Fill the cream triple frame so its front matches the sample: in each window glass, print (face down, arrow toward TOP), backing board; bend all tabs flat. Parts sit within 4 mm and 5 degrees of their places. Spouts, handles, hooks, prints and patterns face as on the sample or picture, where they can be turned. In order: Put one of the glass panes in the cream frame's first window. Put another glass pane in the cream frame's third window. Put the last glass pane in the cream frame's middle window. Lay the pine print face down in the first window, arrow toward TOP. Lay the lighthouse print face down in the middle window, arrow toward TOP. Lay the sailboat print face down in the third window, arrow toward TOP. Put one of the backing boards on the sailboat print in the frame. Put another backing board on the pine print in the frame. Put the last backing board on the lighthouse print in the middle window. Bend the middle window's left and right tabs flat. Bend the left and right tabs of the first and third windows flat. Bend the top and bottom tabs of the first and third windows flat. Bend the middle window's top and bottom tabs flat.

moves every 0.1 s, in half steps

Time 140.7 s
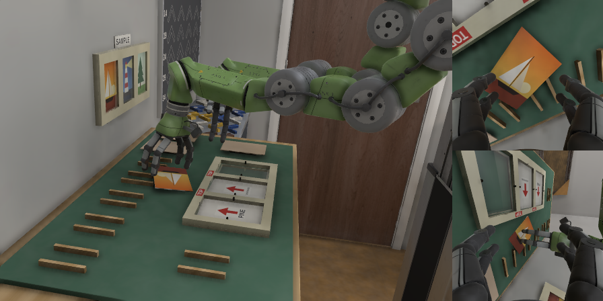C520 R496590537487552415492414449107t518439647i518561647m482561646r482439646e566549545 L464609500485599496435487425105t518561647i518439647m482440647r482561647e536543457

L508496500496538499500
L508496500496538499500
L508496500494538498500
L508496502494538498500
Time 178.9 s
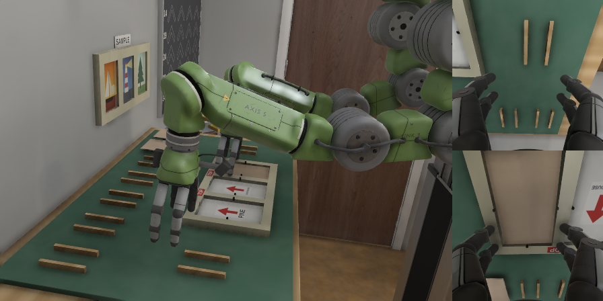C520 R506612521492600502483501401108t518438647i518561647m482560647r482439646e586565516 L479601414494600501485500401107t518562647i518439647m482438647r482562647e559555416

R502478501t500501500i500499500m500501500
R502472501
R502476499r500500501
R502484499
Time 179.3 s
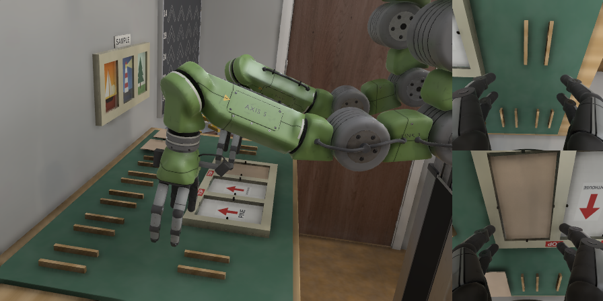C520 R506607520492600502483501401106t518438647i518561647m482561647r482438646e586562516 L479601414494600501485500401107t518562647i518439647m482438647r482562647e559555416

R502492501
Rr500501500
hold
hold
R501498502 L501498496
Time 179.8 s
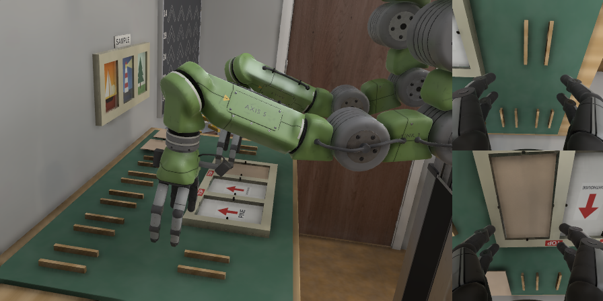C520 R506607521492600502483501401106t518439647i518561647m482561647r482439647e586562516 L479601414494600501485500401107t518562647i518439647m482438647r482562647e559555416

R501498504 L501498490
R497498512 L500498484
R492500521 L501500480499500502500
R486498531 L501500480
